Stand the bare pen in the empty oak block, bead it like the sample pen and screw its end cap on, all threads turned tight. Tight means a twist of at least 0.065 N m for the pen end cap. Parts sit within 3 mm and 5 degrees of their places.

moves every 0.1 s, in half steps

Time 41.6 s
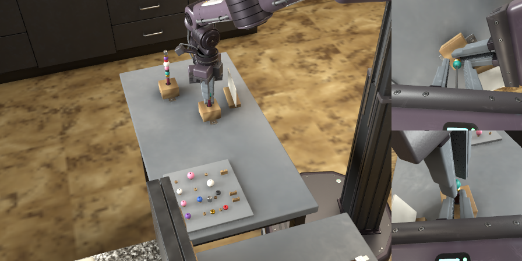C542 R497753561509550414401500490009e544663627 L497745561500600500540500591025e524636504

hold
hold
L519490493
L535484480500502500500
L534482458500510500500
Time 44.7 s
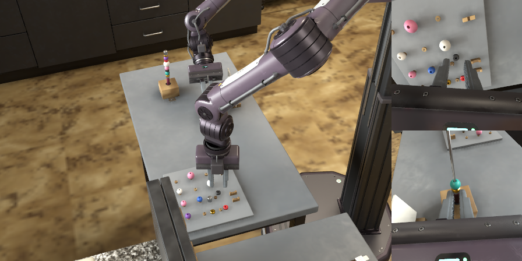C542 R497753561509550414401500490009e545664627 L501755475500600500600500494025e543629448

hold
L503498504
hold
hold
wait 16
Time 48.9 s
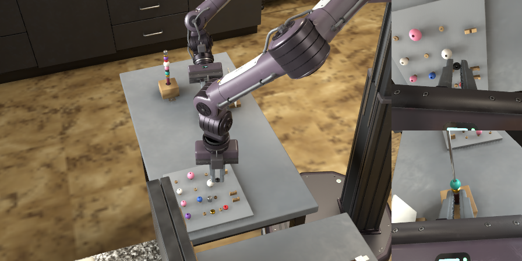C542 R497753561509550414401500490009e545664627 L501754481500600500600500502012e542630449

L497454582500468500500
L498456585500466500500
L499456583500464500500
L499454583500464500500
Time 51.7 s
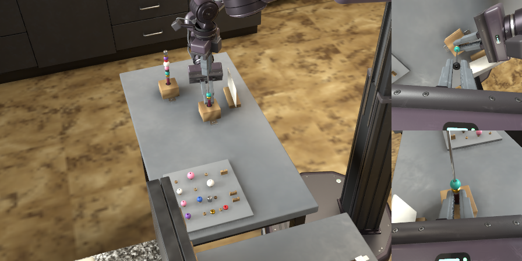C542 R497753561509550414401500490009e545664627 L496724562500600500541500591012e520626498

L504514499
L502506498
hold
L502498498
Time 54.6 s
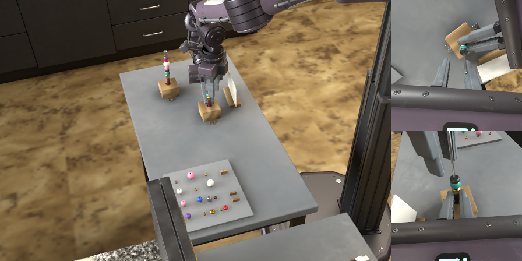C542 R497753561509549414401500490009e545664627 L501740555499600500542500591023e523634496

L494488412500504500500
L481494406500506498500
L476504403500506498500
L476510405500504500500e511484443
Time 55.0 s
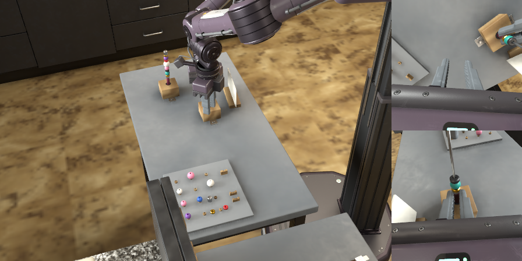C542 R497753561509550414401500490009e544663627 L496740534500600500545500589026e524631479

L477512407500504500500
L476514405500504500500
L476516403500506500500
L476516405
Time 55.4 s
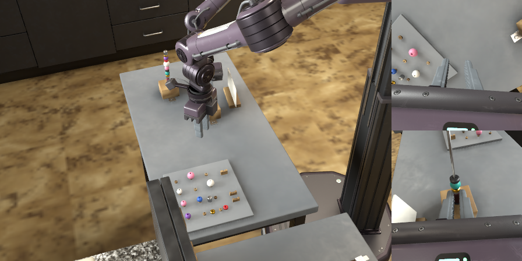C542 R497753561509550414401500490009e545664627 L491743512500600501548499588026e528628468

L476516405498504500500e512494474
L476516405498506500500e509494480
L473514407500506502500e513498480
L477514407500504502500e508504487
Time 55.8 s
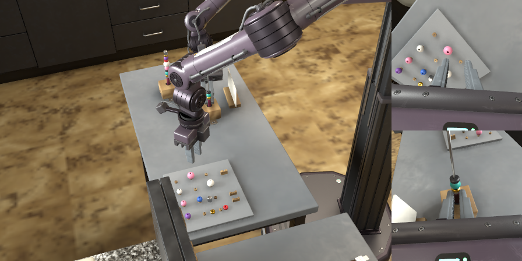C542 R497753561509550414401500490009e545664627 L485747491500600500552500586026e532627461

L478514404500504500500
L477514407500504500500
L478516412498504500500
L481516424498504500500
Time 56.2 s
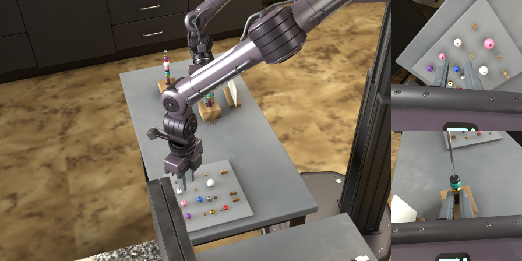C542 R497753561509550414401500490009e544663627 L479751470500600500554500584026e533629459

L488520451500504500500
L494524477
L501516494
L504504499498500502500
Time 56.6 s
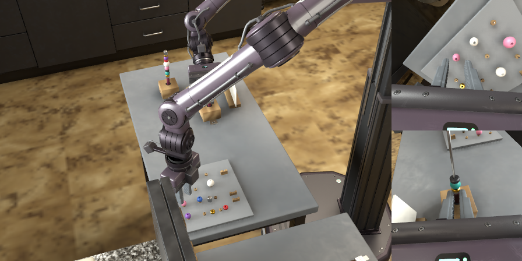C542 R497753561509550414401500490009e544663627 L478755465500600500556500583026e533634463

hold
hold
L502496502500500500500
hold
L500504500
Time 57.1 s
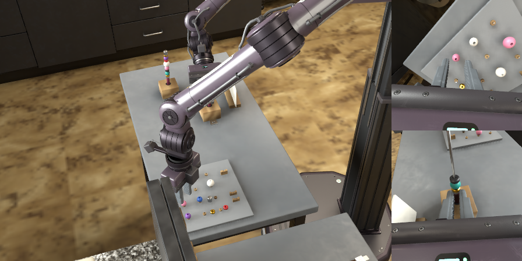C542 R497753561509550414401500490009e544663627 L477756465500600500556500583026e533633462

L500518500
L500528502
L502528502
L502520502
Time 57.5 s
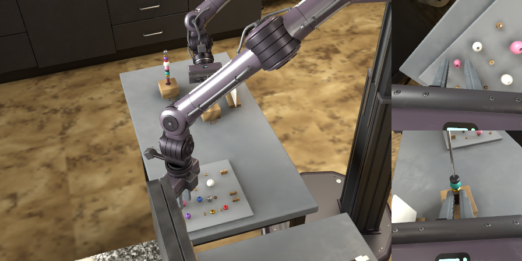C542 R497753561509550414401500490009e544663627 L477762465500600500556500583026e533639467

hold
hold
L504496501500500500474
hold
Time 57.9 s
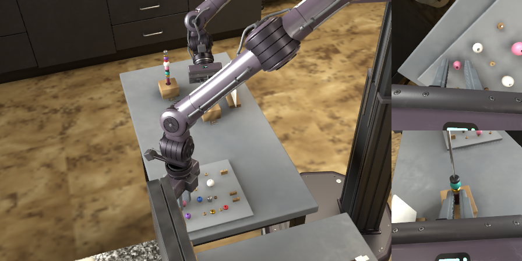C542 R497753561509550414401500490009e544663627 L477762465500600500556500583026e533640469

hold
hold
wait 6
L505496503
hold
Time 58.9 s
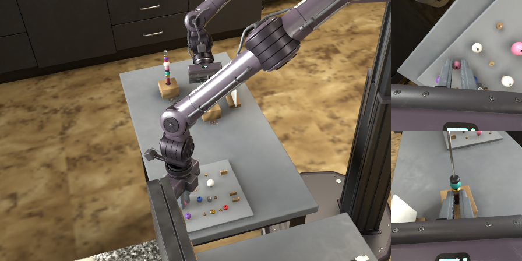C542 R497753561509550414401500490009e544663627 L477762465500600500556500583014e533640469

hold
hold
L504478501
L506458509
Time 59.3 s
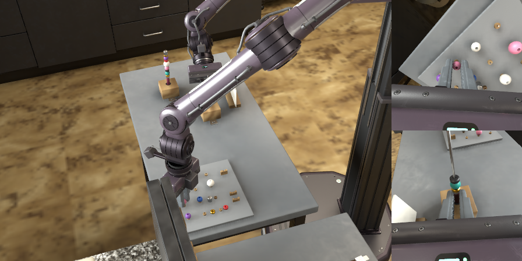C542 R497753561509550414401500490009e544663627 L477759466500600500556500583014e533638467

L511446533500498500500e495452470
L518446560500496500500
L521448580500496500500
L523454591500496500500
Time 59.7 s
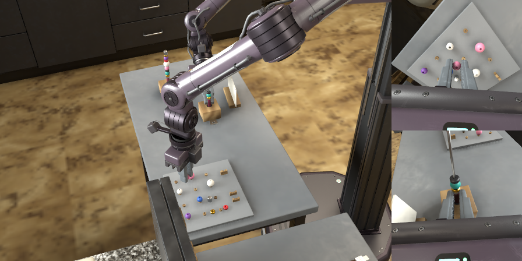C542 R497753561509550414401500490009e545664627 L480748480499600500554500584014e533628460

L521458594500496500500
L521458594500496498500e483484521
L524458595500494498500e482484525
L521458594500494500500e480488528
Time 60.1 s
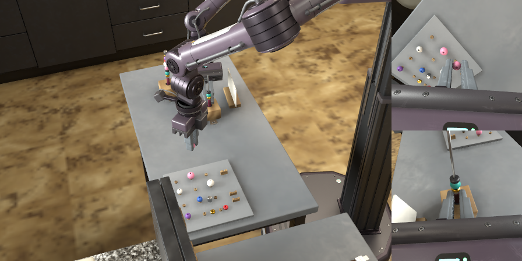C542 R497753561509550414401500490009e544663627 L485739501500600500550500587014e531624462

L521458594500496500500e481492532
L521456594500496500500e480492536
L523458593500496500500e479494542
L523460591500496500500e478496548
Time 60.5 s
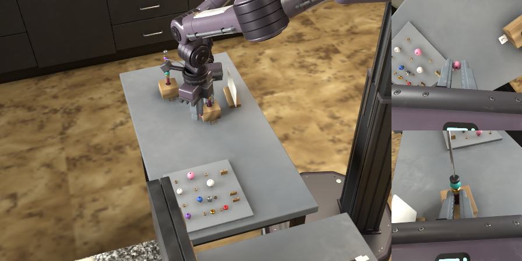C542 R497753561509550414401500490009e545664627 L489730522499600500547501588014e526622468

L521458594502494500500e478492550
L521458594502494500500
L523460593500496500500
L521464594500496500500
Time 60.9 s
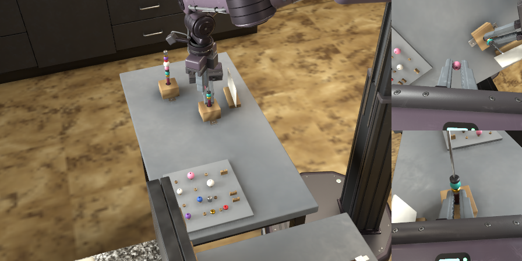C542 R497753561509550414401500490009e545664627 L493721543499600500544500590014e522621480

L521472592500496500500
L522480584500496500500
L517488566500496500500e494500560
L511494545e497498543
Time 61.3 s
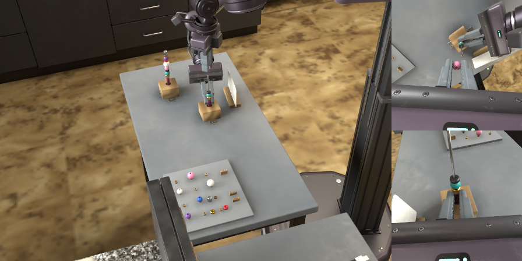C542 R497753561509549414401500490009e545664627 L497717560500600500541500591014e520621494

L508498521
hold
hold
hold
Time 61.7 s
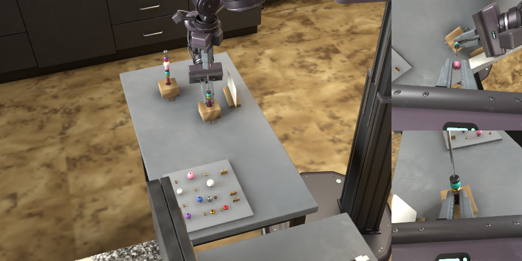C542 R497753561509550414401500490009e544664627 L497717561500600500541500591014e519621496

hold
L502498498
L499500496
hold
hold
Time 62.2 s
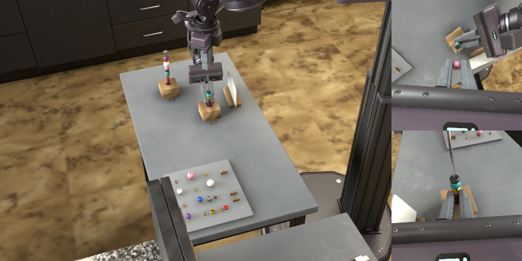C542 R497753561509550414401500490009e545664627 L497717561500600500541500591014e519621496

L504498499
hold
L502506500
L502520498
L502528498
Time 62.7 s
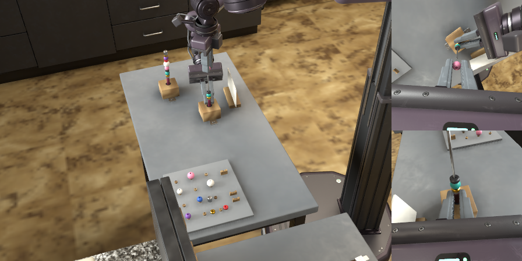C542 R497753561509550414401500490009e545664627 L497721561500600500541500591014e520622497

L502526498
L504520499
L504514499
L502508500
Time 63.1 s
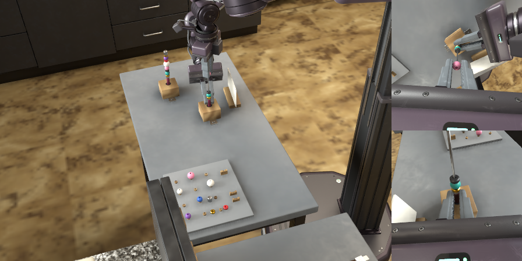C542 R497753561509550414401500490009e545664627 L497725561500600500541500591014e520625498

L502504498
hold
hold
hold
L504516499
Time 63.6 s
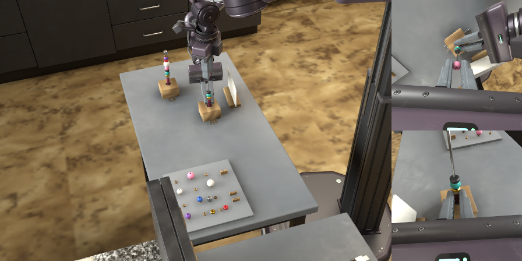C542 R497753561509550414401500490009e545664627 L497725561500600500541500591014e520625498

L502534500
L502546502
L502552502
L502548502
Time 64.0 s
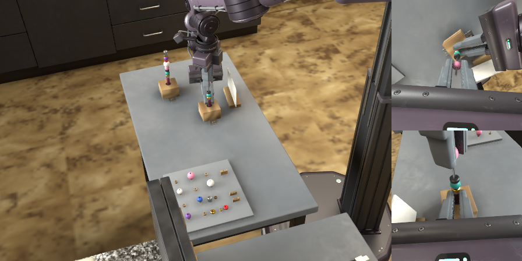C542 R497753561509550414401500490009e545664627 L497735561500600500541500591014e522631501

L502534500500500500511e505512519
L502516500e502504514
L502504500
hold
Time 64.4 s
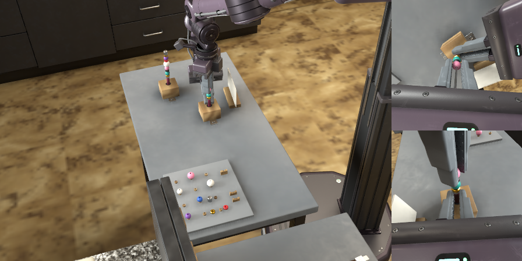C542 R497753561509550414401500490009e545664627 L497740562500600500541500591022e522633503

hold
hold
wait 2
L519490491
L535484478500500500506
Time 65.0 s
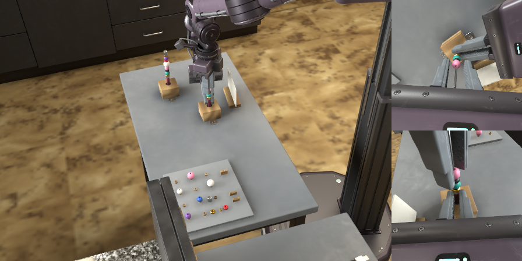C542 R497753561509549414401500490009e545664627 L498740561500600500541500591025e522633502

L530482450
L520484424500504500500
L507490406500506500500e505478418
L498498399500506500500e509478421
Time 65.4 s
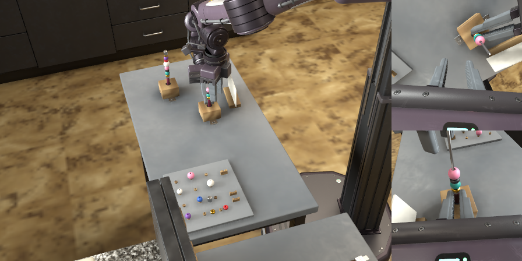C542 R497753561509550414401500490009e544664627 L502737546500600500543500590031e523629486

L491508398500506500500e514486427
L491518398500506500500e519492432
L492524400500506500500e523494440
L492524402500506500500e524498447
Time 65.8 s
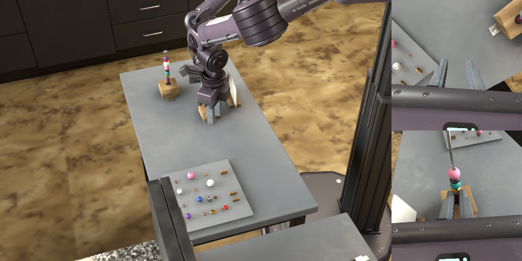C542 R497753561509550414401500490009e545664627 L500740523500600500547500588031e527627469

L492526400500506500500e524498451
L494526400500506500500e521496458
L492526400500506500500
L490524402500506500500
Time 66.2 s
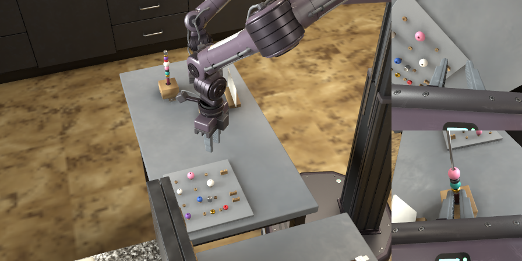C542 R497753561509550414401500490009e545664627 L498747501500600500552500586031e533626458

L493524408500506500500
L495526418498506500500e523516478
L497528444498504500500
L499528472500502500500
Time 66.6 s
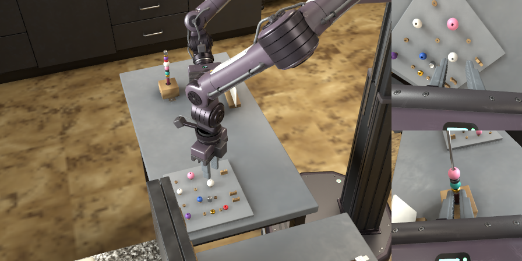C542 R497753561509550414401500490009e545664627 L496753483500600500555500583031e538628453

L501518494500502502500
hold
hold
hold
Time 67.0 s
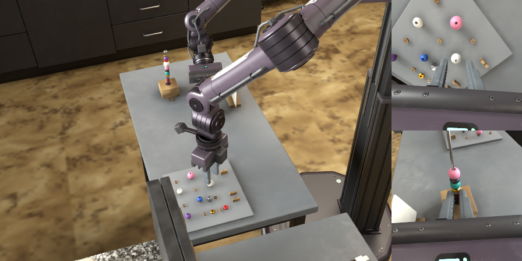C542 R497753561509550414401500490009e545664627 L496756482500600500556500583031e538630453

hold
hold
L501496504
hold
hold
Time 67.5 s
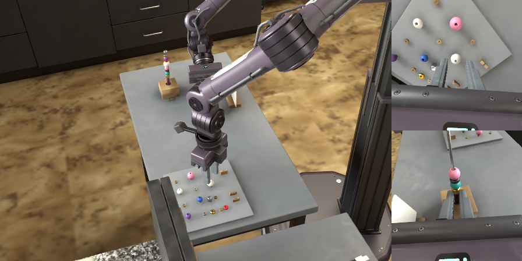C542 R497753561509550414401500490009e545664627 L496755482500600500556500583031e538630453

hold
L502512500
L502524500
L502528500
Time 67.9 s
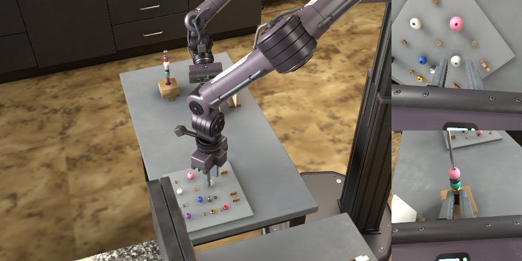C542 R497753561509550414401500490009e545664627 L496759482500600500556500583031e538632455

L500524502
L502512502
hold
L502498500
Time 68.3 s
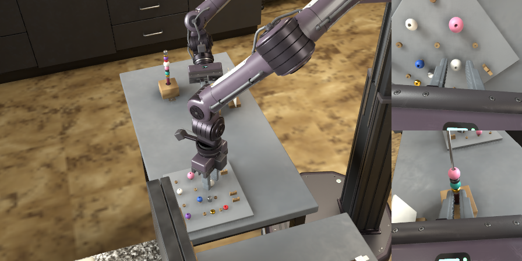C542 R497753561509550414401500490009e545664627 L496762482500600500556500583031e537634456

L500498500500500500469
hold
L502498502
hold
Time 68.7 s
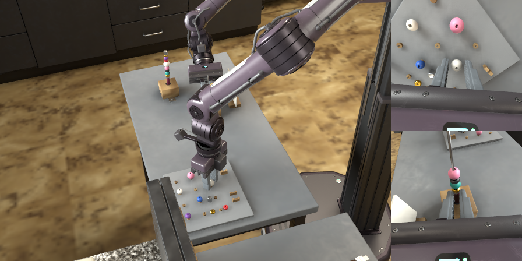C542 R497753561509550414401500490009e545664627 L496762482500600500556500583021e537634457

hold
hold
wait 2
L502476502
L502454510
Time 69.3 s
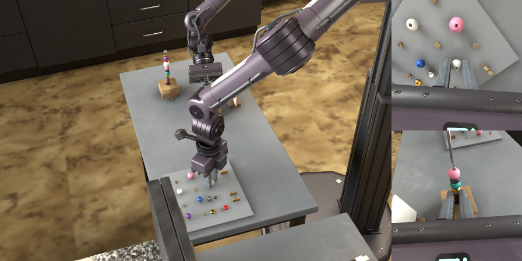C542 R497753561509550414401500490009e545664627 L496760482500600500556500583019e538633456

L504442536500498500500
L505438566500496500500e483474509
L504440585498494500500
L503444595500494498500
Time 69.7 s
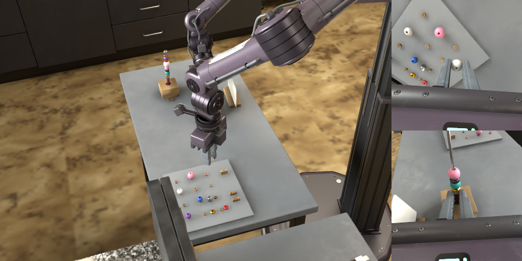C542 R497753561509550414401500490009e545664627 L496747495499600500553500585019e536627455

L506446598500494498500
L504446597500494500500e469488544
L503446595500494500500e467486548
L503444595500494500500e470492552
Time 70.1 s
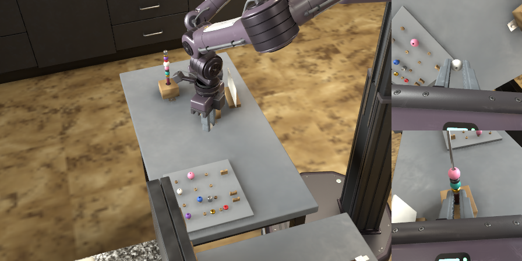C542 R497753561509550414401500490009e545664627 L496735516500600500549500587019e529624464

L506444596500494500500e469492560
L506446596500494500500e470488564
L504448597500494500500e471490572
L504452597500494500500
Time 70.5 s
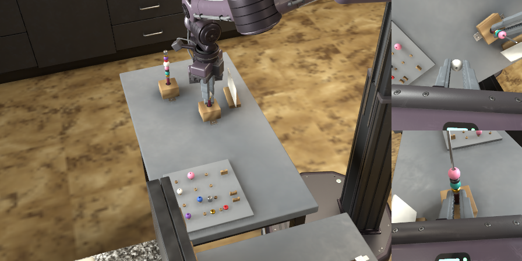C542 R497753561509550414401500490009e545664627 L497723538500600500545500589019e523622477

L504462599500494500500
L505474592500494500500
L506484574
L504492550502498500500
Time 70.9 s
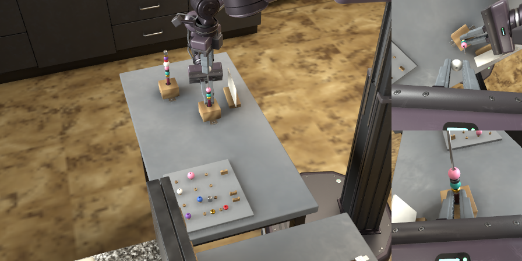C542 R497753561509550414401500490009e545664627 L497717558500600499542501591019e520622493

L502496524502498500500
hold
hold
hold
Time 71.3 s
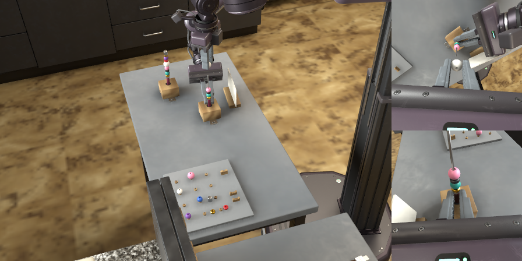C542 R497753561509550414401500490009e545664627 L497717561500600500541500591019e520622496

hold
L504500497
hold
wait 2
L502514498
